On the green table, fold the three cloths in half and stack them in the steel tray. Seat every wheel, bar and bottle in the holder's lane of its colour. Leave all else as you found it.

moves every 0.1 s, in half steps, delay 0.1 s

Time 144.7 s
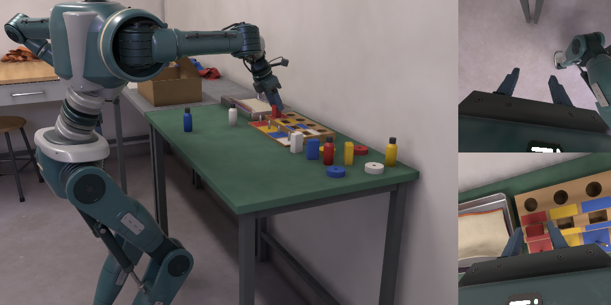C520 R543612689539590516539500408050e511545609 L376651711509600501526499403060e317545707

R470446482502486498500
R465468477502474498500
R457484472502470498500
R454490469503468496500
R452494469503468496500
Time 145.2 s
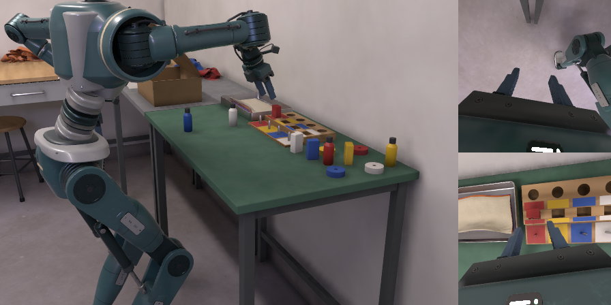C520 R533602683537589525555501417050e517536598 L376651711509600502526499403060e317545707

R450494467503468496500
R450494467503468496500e511484453
R448494468502468498500
R446496470502468498500
R445498474503468496500
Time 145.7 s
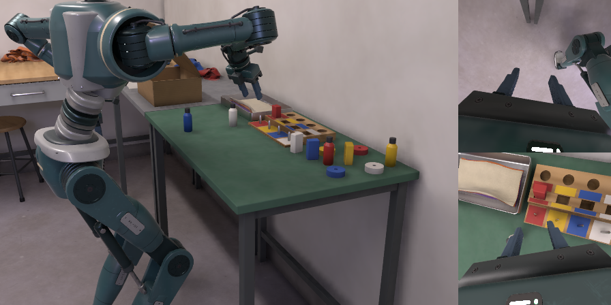C520 R519600674530587538578501437050e520533585 L376651711509600501526499403060e317545707

R442500482502468498500
R437502487502468498503
R433506491504468501500e502500488
R432508495504468501500e501500496
R432508499504468501500e500502502
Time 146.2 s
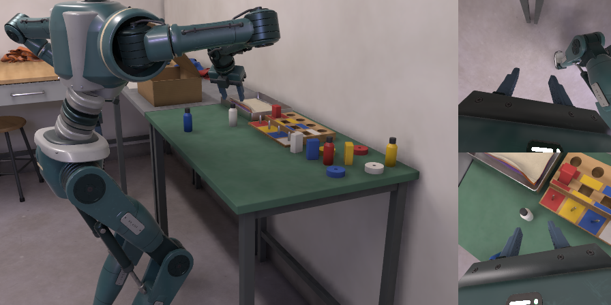C520 R504600670520586548592500460053e521533578 L376651711509600501526499403060e317545707

R429508500502468500500
R430506498502468498500
R430506498504468499500
R430508498504468501500
R430508498504468501503e500504514
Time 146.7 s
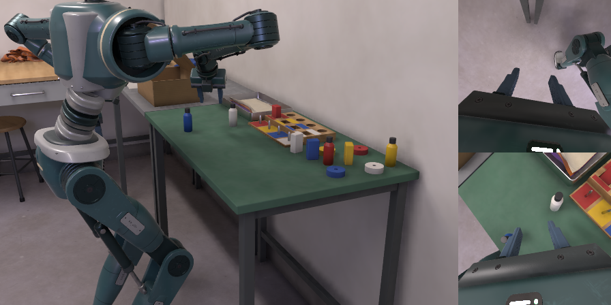C520 R483602669504584555600500493053e521534580 L376651711509600502526499403060e317545707

R432508497504468501500e498504518
R432508497504468501500e497506520
R444506496502474500500e498506518
R460504498502482500500e498504514
R478502499502490500500e499498508
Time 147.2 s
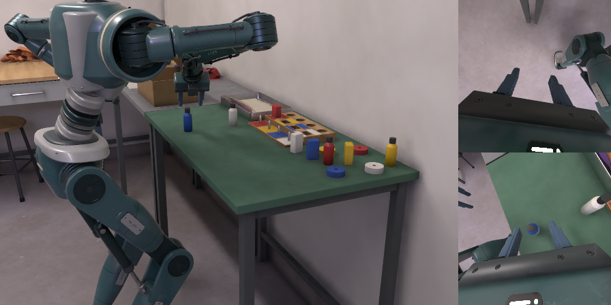C520 R467604668489582556598500520056e520536585 L376651711509600502526499403060e317545707

Re500498502
hold
hold
hold
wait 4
R499518508500500500495
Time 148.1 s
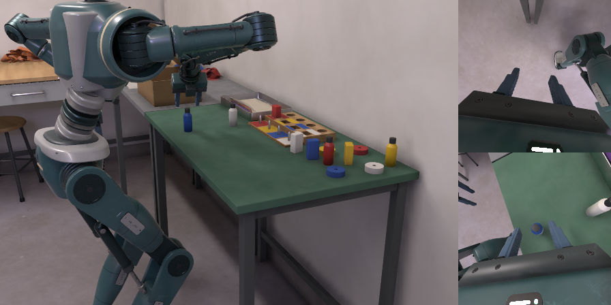C520 R465605668487582556597500522056e520536586 L376651711509600502526499403060e317545707

R498534514
R498544514498500500495
R499546508498500500495
R499544504
R500536502e497526506
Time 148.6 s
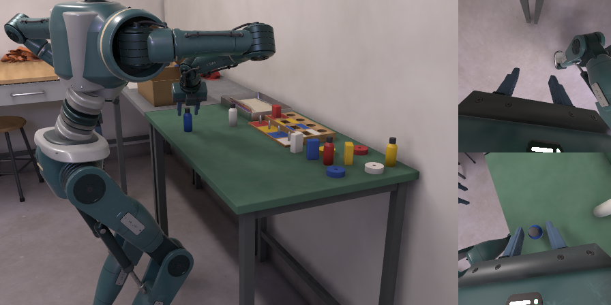C520 R465614671487582555597500522046e520543590 L376651711509600502526499403060e317545707

R500526500e500514502
R500516498
R500508500
R502502500
hold
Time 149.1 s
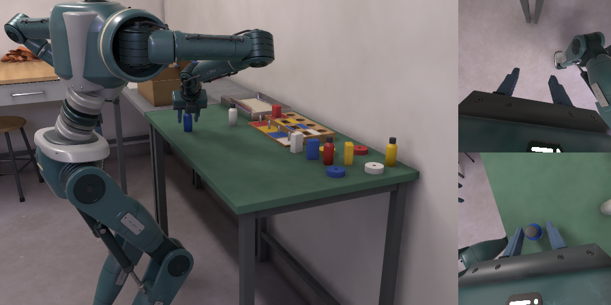C520 R465619671487582555597500522046e519547590 L376651711509600502526499403060e317545707

hold
R500500500500500500496
hold
R500500500500500500496
hold
R500500500500500500496
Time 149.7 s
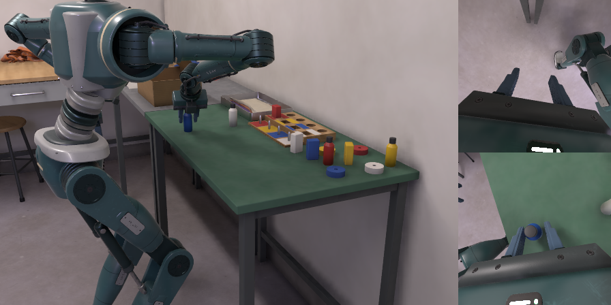C520 R465619671487582555597500522039e519547590 L376651711509600502526499403060e317545707

hold
R500500500500500500496
hold
R500500500500500500496
hold
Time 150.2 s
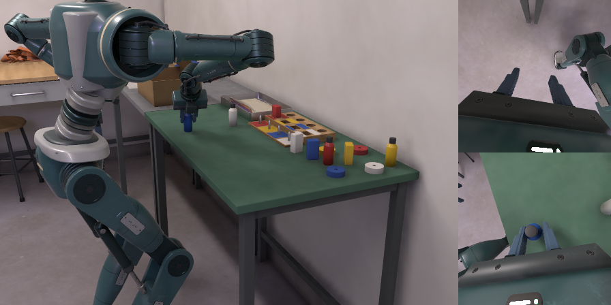C520 R465619671487582555597500522031e519547590 L376651711509600502526499403060e317545707

R500500500500500500496
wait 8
R500482500
R502462500
R519452497500506500500
R535452493500514500500e506460475
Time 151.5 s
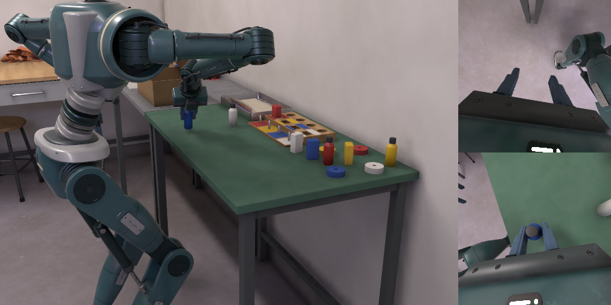C520 R465616671487582555597500522029e520545590 L376651711509600502526499403060e317545707

R556464490500524500500e507470465
R570482488500530500500e508486457
R579490485500532500500
R581492485500534500500
R581490485500534500500
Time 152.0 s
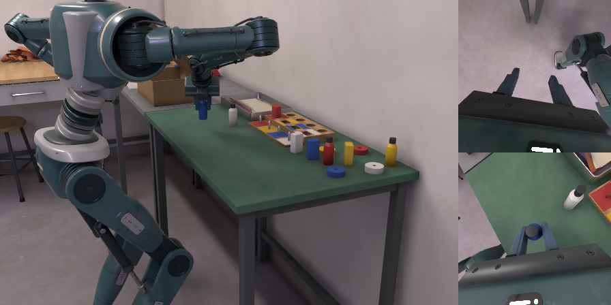C520 R480608668500582557600500500029e522539579 L376651711509600502526499403060e317545707

R581490485500532500500
R581490483500532500500e501492464
R581492483500534498500e500492472
R581492483500534498500e500494474
R581490483500534500500
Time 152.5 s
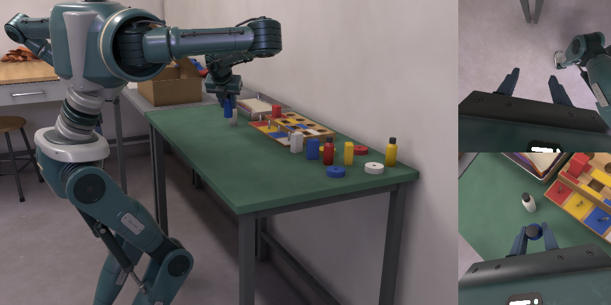C520 R502605663517582555595500469029e522538569 L376651711509600502526499403060e317545707

R583492485500534500500
R582494489500532500500
R581498495498530500500
R585498500500528500500e501496508
R586500504500528500500e500496512 Le500500500
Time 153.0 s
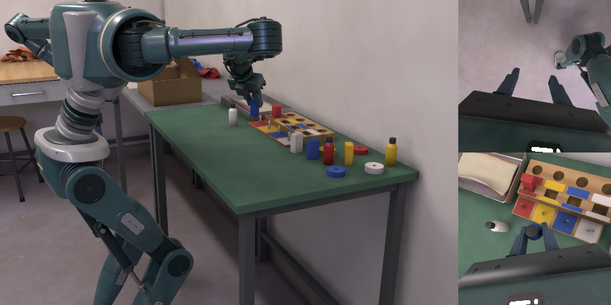C520 R522603660531582548583500444029e522538565 L376651711509600502526499403060e317545707

R588502504500528500500e500498514
R586500504500528498500
R586498504500528498500
R586502504500528500500
R584504504500526500500
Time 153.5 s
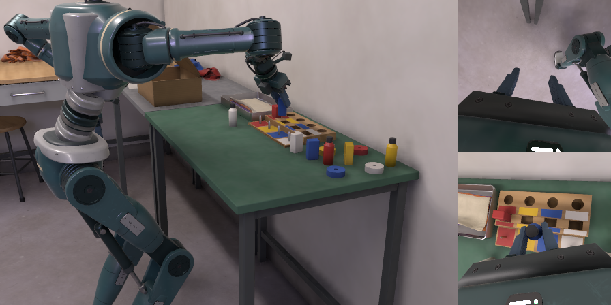C520 R546603661543582538566500425029e522538570 L376651711509600502526499403060e317545707

R582510505500522498500
R578520509500518498500
R561524509500512500500
R541520508500506500500e494508525
R520510503
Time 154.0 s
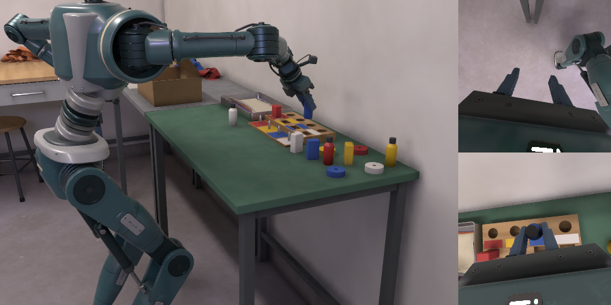C520 R569607663550582527548500412029e522543579 L376651711509600502526499403060e317545707

R506502501
hold
R500500500
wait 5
R496504499
R494508497
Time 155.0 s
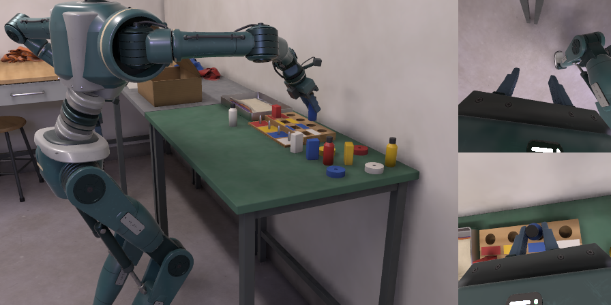C520 R572609664550582527547500412029e521543581 L376651711509600502526499403060e317545708

R494510497
R496510497
R498508500
hold
hold
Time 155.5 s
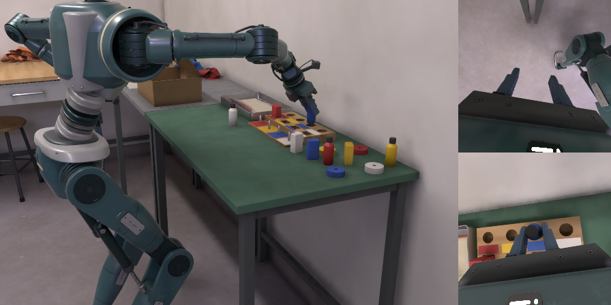C520 R571611663550582527547500412029e521544581 L376651711509600502526499403060e317545707

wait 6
R498502500
R498506498
R500508498
R500508500
R500506502
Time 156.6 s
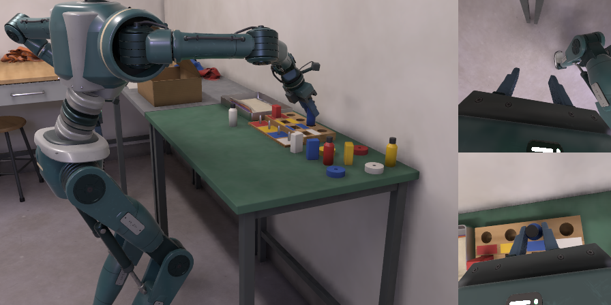C520 R571612663550582527547500412029e521544581 L376651711509600502526499403060e317545708

R500504500
hold
hold
hold
R500506500
R500514500
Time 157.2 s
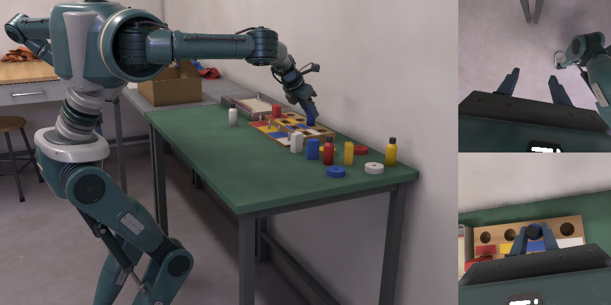C520 R571613663550582527547500412029e521545581 L376651711509600502526499403060e317545707

R500516500
R500514500
R500512500
R500510500
R500506500
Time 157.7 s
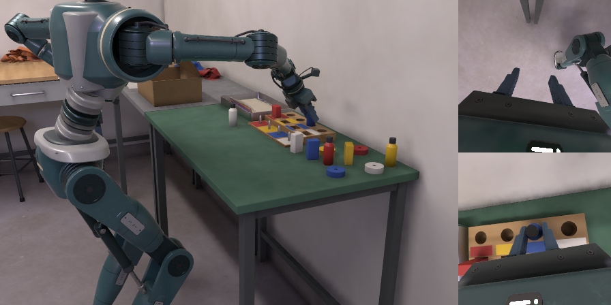C520 R571617663550582527547500412029e521547582 L376651711509600502526499403060e317545707

R500506500
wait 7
R500504500500500500517
R500502500
R500500502
hold
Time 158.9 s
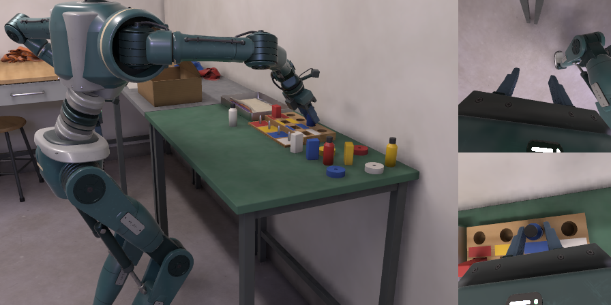C520 R571618663550582527547500412041e521547582 L376651711509600502526499403060e317545708

hold
hold
R492482497
R485464494
R473446492
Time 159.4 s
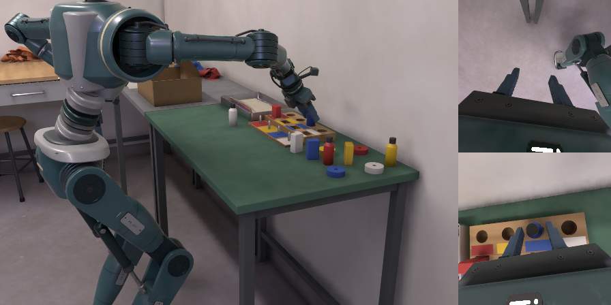C520 R569615663550582527547500412046e521547581 L376651711509600501526499403060e317545707

R458440494500498500500
R440452508500490500500
R426474522500480502503
R421490531500476502500e499488504
R421496533500474500500e499488510
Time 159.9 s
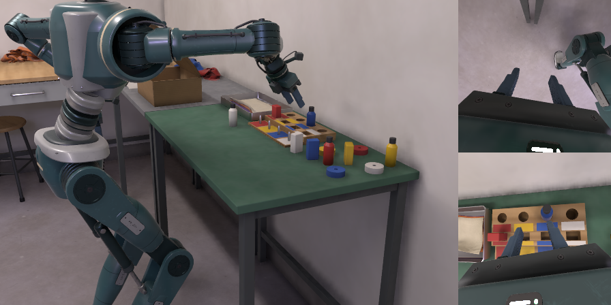C520 R554604665547582532556500417049e522540576 L376651711509600502526499403060e317545707

R416500535500474500500e498492512
R414502534500476500503e498496516
R416500537500476500500
R418500535500476500500
R416500535500476500500
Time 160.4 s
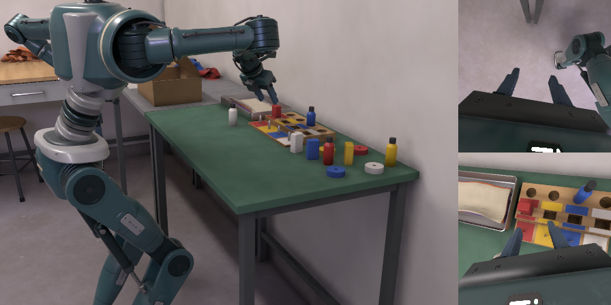C520 R532603674539582542573500432052e521538580 L376651711509600502526499403060e317545707

R417502533500476502500
R416500535500474502500e493496533
R419498533502476500503
R434498527502480500500
R453500520500486500500
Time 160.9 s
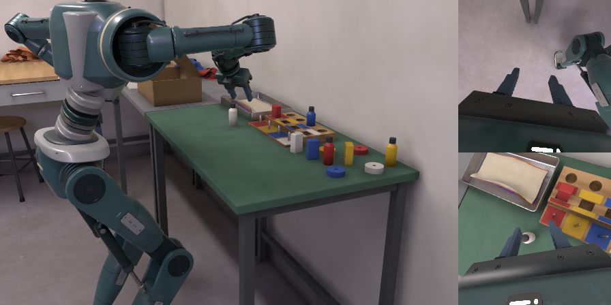C520 R512603683529582549586500448055e520538588 L376651711509600501526499403060e317545708

R476500511
R492502503500498500500
hold
hold
hold
hold
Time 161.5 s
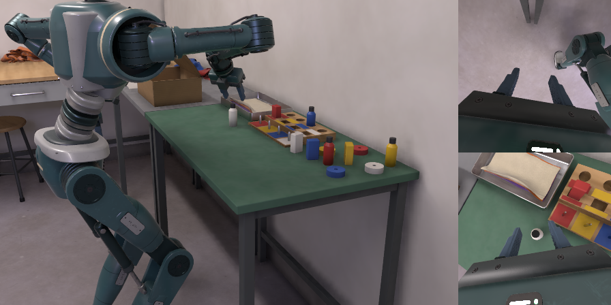C520 R505604685526582551589500454055e519538591 L376651711509600502526499403060e317545708

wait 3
R498518500500500500496
R496536499
R496548499
R498548502500498500496e497524510
R498544500
